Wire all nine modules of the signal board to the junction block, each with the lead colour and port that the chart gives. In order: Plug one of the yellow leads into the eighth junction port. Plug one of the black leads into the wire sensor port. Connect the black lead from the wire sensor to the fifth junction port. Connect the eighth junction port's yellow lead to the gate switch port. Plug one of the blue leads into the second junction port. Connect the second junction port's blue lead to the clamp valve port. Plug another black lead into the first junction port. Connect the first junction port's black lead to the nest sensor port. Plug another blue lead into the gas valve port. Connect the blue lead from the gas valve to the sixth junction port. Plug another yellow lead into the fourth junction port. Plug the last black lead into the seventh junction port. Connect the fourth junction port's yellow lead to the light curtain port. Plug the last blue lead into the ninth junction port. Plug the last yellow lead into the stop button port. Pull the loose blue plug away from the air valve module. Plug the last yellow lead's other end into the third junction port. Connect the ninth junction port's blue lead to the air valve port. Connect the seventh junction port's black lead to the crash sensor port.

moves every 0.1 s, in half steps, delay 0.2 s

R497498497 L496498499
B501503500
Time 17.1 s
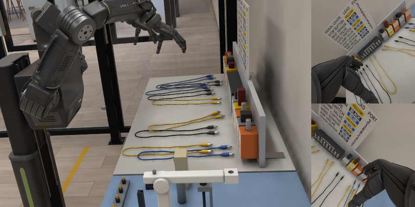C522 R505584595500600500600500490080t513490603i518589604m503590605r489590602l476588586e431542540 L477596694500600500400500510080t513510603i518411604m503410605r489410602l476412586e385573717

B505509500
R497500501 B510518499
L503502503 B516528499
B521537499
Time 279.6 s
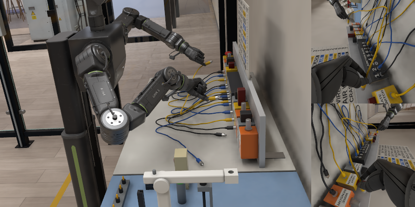C522 R536634587572566479531497595000t510532605i513546606m506537555r492535549l482535544e452623518 L548634706574566515478503597000t512468605i513452606m506463555r492465549l482466545e456574761

B500518500
B500532500
B500544500
B500552500
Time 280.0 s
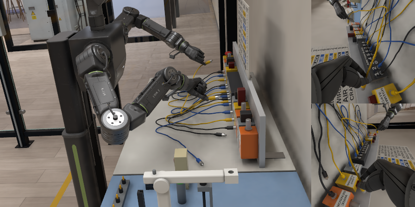C522 R536634589572566479531496595000t510532605i513546606m506537555r492535549l482535544e453623521 L549633708574566515478503597000t512468605i513452606m506463555r492465549l482466545e456574764

L497500506500500500500 B501555500
B501552501
B500544501
B500533500
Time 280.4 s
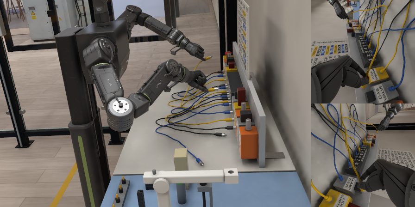C522 R539634613572566479531497595000t510532605i513546606m506537555r492535549l482535544e455623542 L551634732574566515477503597000t512468605i513452606m506463555r492465549l482466545e459574784

B500519500
hold
hold
hold
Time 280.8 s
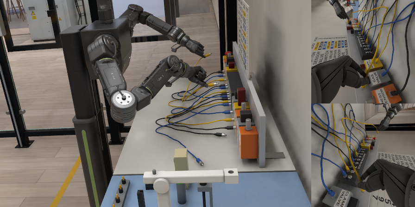C522 R540634625572566479530497595000t510532605i513546606m506537555r492535549l482535544e457623556 L553634744574566515477503597000t512468605i513452606m506463555r492465549l482466545e461574798

hold
hold
hold
hold
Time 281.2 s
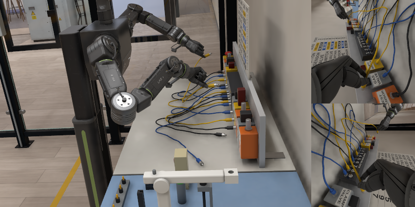C522 R540634624572566479530497595000t510532605i513546606m506537555r492535549l482535544e457623556 L553634743574566515477503597000t512468605i513452606m506463555r492465549l482466545e460574798

hold
hold
hold
hold
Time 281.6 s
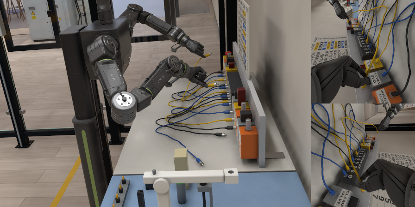C522 R540634624572566479530497595000t510532605i513546606m506537555r492535549l482535544e457623556 L553634743574566515477503597000t512468605i513452606m506463555r492465549l482466545e460574798

hold
hold
hold
hold
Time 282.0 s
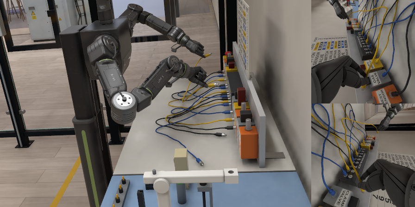C522 R540634624572566479530497595000t510532605i513546606m506537555r492535549l482535544e457623556 L553634743574566515477503597000t512468605i513452606m506463555r492465549l482466545e460574798

hold
hold
hold
hold
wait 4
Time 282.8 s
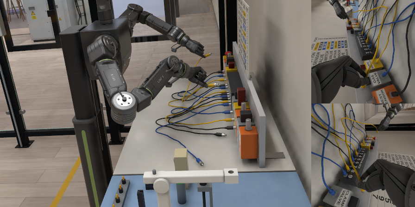C522 R540634624572566479530497595000t510532605i513546606m506537555r492535549l482535544e457623556 L553634743574566515477503597000t512468605i513452606m506463555r492465549l482466545e460574798

hold
hold
hold
hold
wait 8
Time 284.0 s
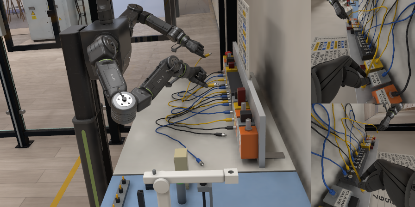C522 R540634624572566479530497595000t510532605i513546606m506537555r492535549l482535544e457623556 L553634743574566515477503597000t512468605i513452606m506463555r492465549l482466545e460574798

hold
hold
hold
hold
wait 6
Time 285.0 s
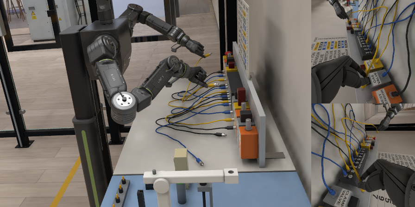C522 R540634624572566479530497595000t510532605i513546606m506537555r492535549l482535544e457623556 L553634743574566515477503597000t512468605i513452606m506463555r492465549l482466545e460574798

hold
hold
hold
hold
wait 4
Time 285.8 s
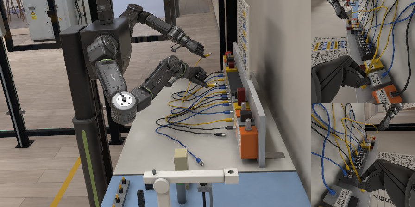C522 R540634624572566479530497595000t510532605i513546606m506537555r492535549l482535544e457623556 L553634743574566515477503597000t512468605i513452606m506463555r492465549l482466545e460574798

hold
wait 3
R497510510500496502500 L498520498498498504500
R499520522502494504500 L498546496497494508500
R500528538503492506500 L497574494496492515500
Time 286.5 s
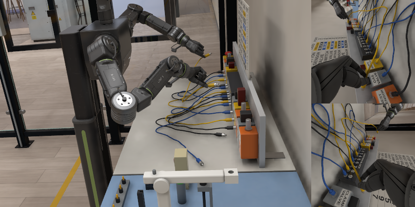C522 R540634624572566479530497595000t510532605i513546606m506537555r492535549l482535544e457623556 L553634743574566515477503597000t512468605i513452606m506463555r492465549l482466545e460574798

R502526550503490506500 L500590498496490517500t501490497i502510497
R503520560 L504580518498498516500i502509497
R502512566500494504500 L509562541499506512500t501489497i502511497r500499499l500500499
R502506568500494502500 L515540563499512508500t501488496i501512496m500499499l500499499
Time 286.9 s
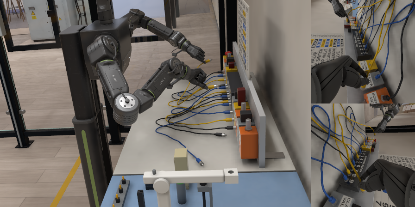C522 R541638629571568482527497596000t510532605i513546606m506537555r492535549l482535544e459626559 L553644743569571516473503596000t512468605i513452606m506463555r492465549l482466545e462583798

R502502568 L519526574499514506500t501487495i501513495m500499498r500499498
R501502564500496502500 L521512578498516502500t501490497i501510497
R501504564500496502500 L523506580498520502500t501491497i501509497m500501500r499500500
R504504570500496502500 L529504591498526500500r500500501l500501500
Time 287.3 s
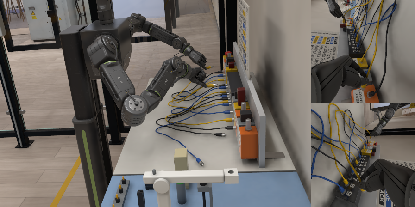C522 R541639640571569485524497597000t510532605i513546606m506537555r492535549l482535544e466631566 L555653751564575513477502597000t512467605i513453606m506462554r492464548l482465544e463588798

R504504582502494502500 L533510607500530500500m500501501l500501501
R504504588502494502500 L534520603500536500500t501489497i502510497
R504504584502494502500 L534534583500538500500t501488496i502512496
R503502560500496502500 L532536551500532500500t501486495i502513495m500499499r500500499l500499499
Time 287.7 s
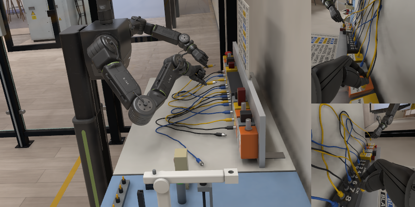C522 R542640652570570486522497598000t510532605i513546606m506537555r492535549l482535544e473635576 L560655766564576504490503599000t512468605i513453606m506463554r492464549l482466544e463593797

R500500530t503510497i502490496 L533530522500522500500t502485495i503515495
Rt503509498i502491497 L525518503502512502500t502483494i503516494
L516506496m500500499r500500499l500500499
L506502497t501484495i500515494
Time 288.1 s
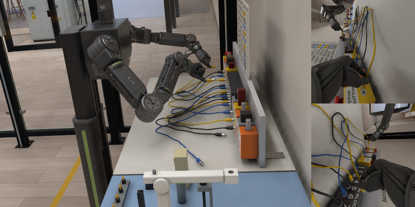C522 R543641664569571488519497598000t510532605i513546606m506537555r492535549l482535544e478638585 L566660777564576491509504600000t512467605i514453606m506462554r492464548l481465544e471609792

Ri501490497 Lt500489496i499511496
Lt501490497i500510497
Lm500500501r500500501l501500501
Lm500500502
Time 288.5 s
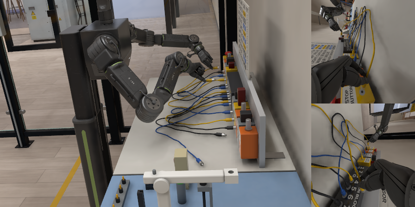C522 R543641664569571489519497598000t511532605i514547606m506537555r492535549l482535544e478638585 L568662777563577490511503599000t512467605i513452606m506462553r492464547l481465543e475611789

Lt502489497
L498496498r500500501
Ll500501501
hold
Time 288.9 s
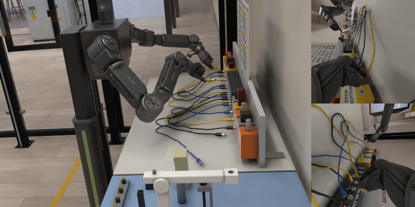C522 R543641664569571489519497598000t511532605i514546606m506537555r492535549l482535544e478638585 L568662777563577491511503599000t512468605i513453606m506462554r492464548l482465544e475611789

hold
hold
hold
hold
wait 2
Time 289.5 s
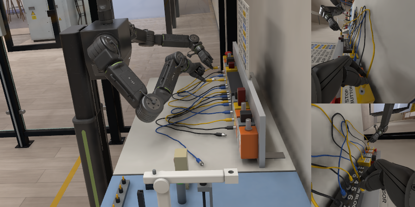C522 R543641664569571489519497598000t511532605i514546606m506537555r492535549l482535544e478638585 L568662777563577491511503599000t512467606i513453607m506462555r492464549l482466545e475611789

hold
hold
hold
hold
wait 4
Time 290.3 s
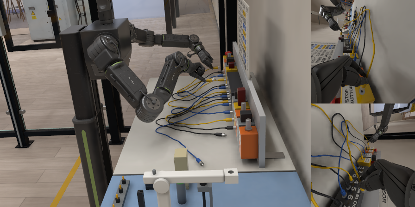C522 R543641664569571489519497598000t511532605i514546606m506537555r492535549l482535544e478638585 L568662777563577491511503599000t512467606i513453607m506462555r492464549l482466545e475611789

hold
hold
hold
hold
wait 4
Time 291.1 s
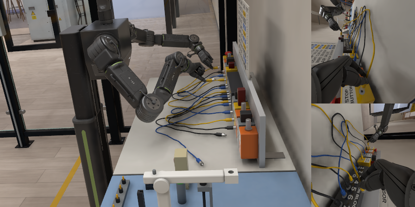C522 R543641664569571489519497598000t511532605i514546606m506537555r492535549l482535544e478638585 L568662777563577491511503599000t512467606i513453607m506462555r492464549l482466545e475611789

hold
hold
hold
hold
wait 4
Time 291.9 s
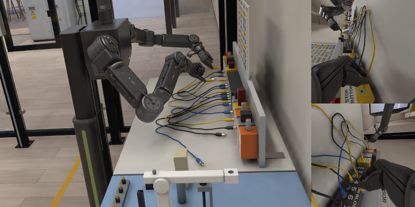C522 R543641664569571489519497598000t511532605i514546606m506537555r492535549l482535544e478638585 L568662777563577491511503599000t512467606i513453607m506462555r492464549l482466545e475611789

hold
hold
hold
hold
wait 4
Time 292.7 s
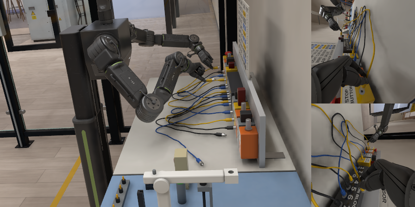C522 R543641664569571489519497598000t511532605i514546606m506537555r492535549l482535544e478638585 L568662777563577491511503599000t512467606i513453607m506462555r492464549l482466545e475611789

hold
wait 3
L507500495
L517502492
L525502491
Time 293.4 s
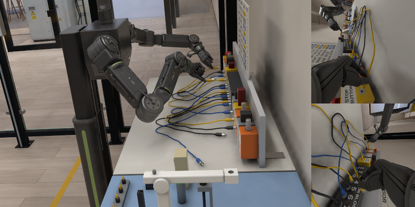C522 R543641664569571489519497598000t511532605i514546606m506537555r492535549l482535544e478638585 L568662777563577491511503599000t512467606i513453607m506462555r492464549l482466545e475611789

L523500491
hold
L505498495
Lt501487496i502512496
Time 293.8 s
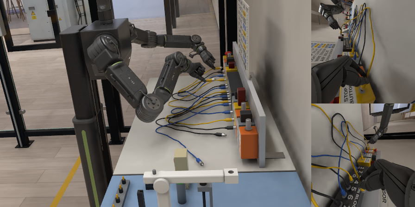C522 R543641664569571488519497598000t511532605i514546606m506537555r492535549l482535544e478638585 L572662776563577490511503599000t512467606i513453607m506462555r492464549l482466545e478613787

Lt501486495i502514495r500500499l500499499
Lt502484495i503515495m500500499
Lt502483495i503517494r500500498
L500496498500496498500t502482494i503518493m500500498l500500499
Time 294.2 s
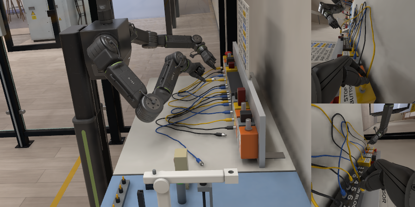C522 R543641664570571489519497598000t511532605i514546606m506537555r492535549l482535544e478638585 L572662776563577491511503599000t512467606i513453607m506462555r492464549l482466545e479613786

L500496498500484498500t501481493i502519492e485490512
L502494496500468498500
L505494495500458500500
L507494493500452500500
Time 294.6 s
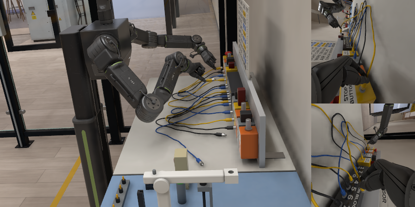C522 R543641664569571489519497598000t511532605i514546606m506537555r492535549l482535544e478638585 L572662776564577492509503600000t513466606i513452607m506462553r492464547l481465543e478613787

L509494493500450500500
L511496493500454498500
L519496492500468496500
L526496495500482496500
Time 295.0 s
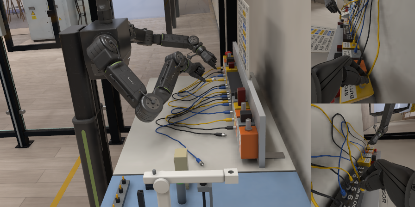C522 R543641664570571489519497598000t511532605i514546606m506537555r492535549l482535544e478638585 L573662775563577508484502599000t512467606i513453606m506462553r492464547l481465543e473609791

L530496499
L524500501500500500500
L517500506500514498500
L511502507500530498500t503478493i502511496
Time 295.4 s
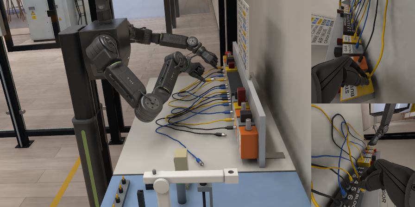C522 R542641663570571489519497598000t511532605i514546606m506537555r492535549l482535544e478638585 L574661774562577516471503596000t511471606i514456605m506462553r492464547l481465543e472608791

L505502509500542498500t503479494i502509497
L501502508500548498500t502482495i501506498m500500502r500500501l501500501
L497502508500550498500t502481495i501507497r500500502l501500502
L495502507500546498500t501480495m500501503
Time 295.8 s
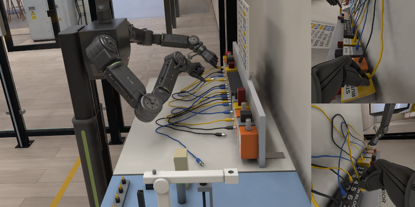C522 R542641664570571489519497598000t511532605i514546606m506537555r492535549l482535544e478638585 L575661775563577508484503599000t512472607i515460605m506462553r492464547l481465543e474611789

L496500504500532500500
L498500500500518500500t501480495i500509497r500501501l500501501
hold
hold
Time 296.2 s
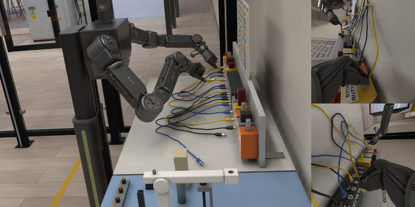C522 R543641663569571488519497598000t511532605i514546606m506537555r492535549l482535544e478638585 L574661776564577492509503600000t513471607i516459605m506463556r492464549l482465545e481613785

hold
R500500500 Lt501481495i502512496m500500501r500500501
R508508515502498502500 L496498496t501485496i501508497l500500501
R516518534502496504500 L492498499t501498499i500497500m500500502r500500503
R527530555501494506500 L488496499t501510499i499485501r500501504l501501502
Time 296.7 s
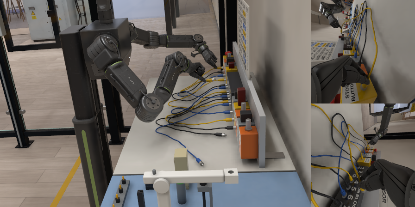C522 R543641664569571488519497598000t511532605i514546606m506537555r492535549l482535544e478638585 L574662776563577490512503599000t512469606i514457605m506463556r492465550l482467545e482613785

R534538570501492508500t502511497i501489496 L484492500t501512498i499481501m499500505r500501504l501501503
R537544578501490510500t502512496i501487496 L472472499t501514497i499480499e471474526
R539548578503490510500t503513496i502486495m500501499r500501499 L459452495t500508499i499491499m500501503
R537554562t503515495i503485494m500501498l500500499 L439438481m500500502r500500501l500500501
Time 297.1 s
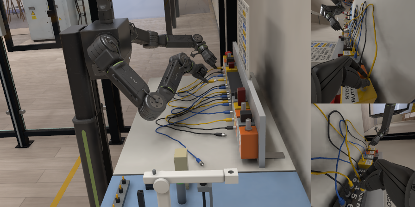C522 R547645671567573491517497599000t511532605i514546606m506537555r492535549l482535544e482638591 L573661776564577490512503599007t513475606i513447607m506463559r492466554l482467548e480613786

R535560542502496504500t503516494i503483493r500501498 L421432463m500500501
R529556521t503517494i502482493 L407430446t500499500i500501500
R521550508m500500499 L404434437
R514534500 L414444439e464336518
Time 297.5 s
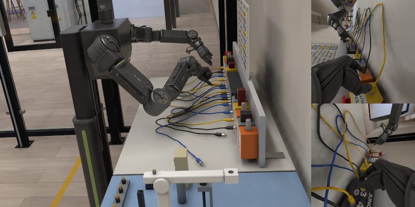C522 R554654683564576494513497599000t512533605i516546606m506538554r492536548l482535544e486639601 L565653775564576491511502599020t513483605i512438606m505464562r492466555l482468549e470604793

R508522497 L430458450e474374505
Rt502516494i500485494 L454474469e486426498
Rt502512496i500489496 Le490470499
Rt501510497i498491497m500500501r500500501
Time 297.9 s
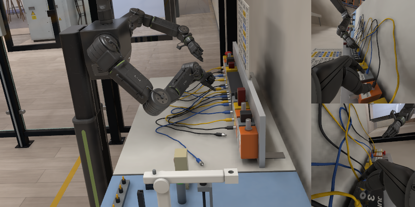C522 R557661684564577495512497599000t512532605i516544606m506538553r492536547l482535543e486640603 L551644765564576491511502599019t513482605i513438606m505464562r492466556l482468550e462578798

Rt501511497m500499502r500499501l500500501 L494496499
hold
Ri500490496r500499501
hold
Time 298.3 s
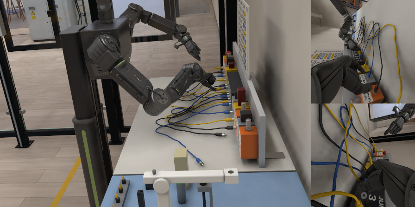C522 R557662684564576495512497599000t510533605i516544606m506538554r492536548l482535543e485640603 L549642764564577490512503599019t513482605i513438606m505464562r492466556l482468550e460574798

hold
hold
hold
L498496498
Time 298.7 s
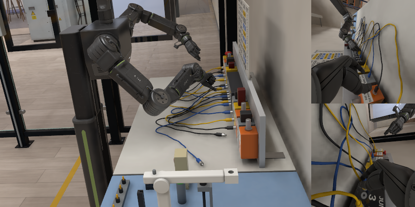C522 R557662684564576495512497599000t509534605i514546606m506537555r492535549l482535544e485640603 L549642764563577490512503599019t513482605i513438606m505464562r492466556l482468550e460574798

hold
hold
hold
hold
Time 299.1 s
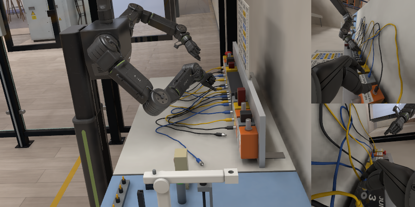C522 R557662684564576495512497599000t509534605i514546606m506537555r492535549l482535544e485640603 L549642764563577490512503599019t513482605i513438606m505464562r492466556l482468550e460574798

hold
hold
hold
hold
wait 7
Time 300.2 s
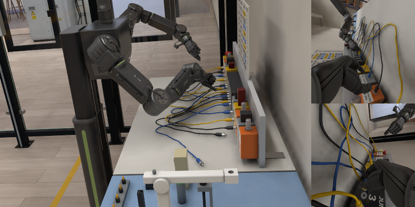C522 R557662684564576495512497599000t509534605i514546606m506537555r492535549l482535544e485640603 L549642764563577490512503599019t513482605i513438606m505464562r492466556l482468550e460574798

hold
hold
hold
hold
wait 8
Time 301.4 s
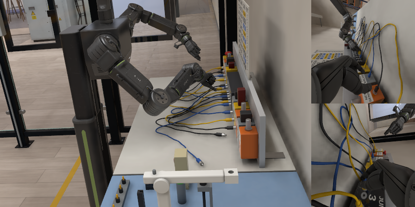C522 R557662684564576495512497599000t509534605i514546606m506537555r492535549l482535544e485640603 L549642764563577490512503599019t513482605i513438606m505464562r492466556l482468550e460574798

hold
hold
hold
hold
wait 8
